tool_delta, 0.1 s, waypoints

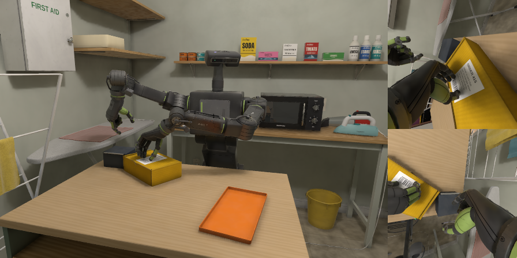R -309 246 1160, 35 77 53, -68 60 -42, 41, tips 15 8 125, 15 85 125, 6 44 74, -10 40 66, -21 39 60. L -197 360 1076, -31 91 -28, 75 5 -66, 34, tips 16 -23 124, 21 -72 125, 4 -71 125, -13 -72 122, -27 -73 109. Base. Camera 445, 0 21 98, 100 -1 0

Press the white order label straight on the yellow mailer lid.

R499500500500499500499t500500500i500500500m500500499r500500499l500500500 L488506466500501500554t500529500i501471499m500476501r500476500l500475496 B500500500
